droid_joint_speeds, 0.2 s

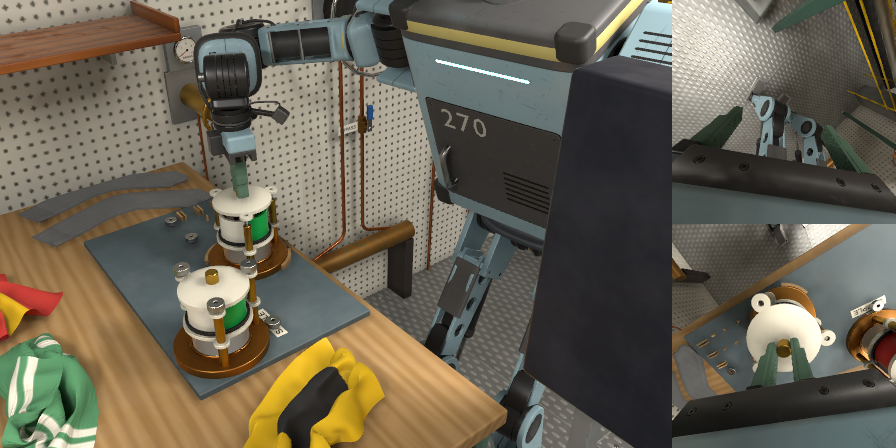R joints 91 67 -68 123 85 -98 -104, 403 -320 967, -1 0 -100, 38 92 -1, 19. L joints -25 8 3 137 -156 84 -155, 153 221 708, 8 -29 -95, 37 -88 30, 110. Torso joints 448. Base. Camera 976 542 1487, -59 -63 -51, -72 69 -3

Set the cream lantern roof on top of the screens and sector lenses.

[-0.03, 0.01, -0.01, 0.01, -0.03, 0.03, 0.00, 0.92, 0.00, 0.00, 0.00, 0.00, 0.00, 0.00, 0.00, 0.00, 0.000, 0.000, 0.000, 0.00]
